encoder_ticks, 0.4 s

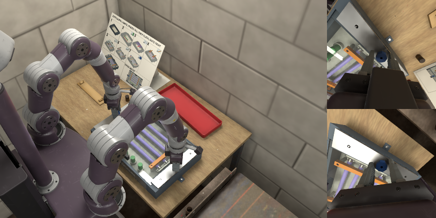R joints 1 18 39 102 0 21 -134, 393 -193 81, 0 0 -100, -73 -68 0, 39. L joints 2 19 37 105 0 18 130, 386 202 81, 1 0 -100, 74 68 0, 39. Torso joints 773. Base. Camera -128 -682 1241, 45 48 -75, 73 -68 -1
2056,2257,2496,3204,2048,2281,528,39,2076,2269,2465,3245,2054,2257,3524,39,773,0,0,2048

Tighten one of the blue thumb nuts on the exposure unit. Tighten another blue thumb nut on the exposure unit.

2056,2253,2498,3207,2048,2274,287,20,2076,2270,2463,3244,2051,2261,3768,22,773,0,0,2048
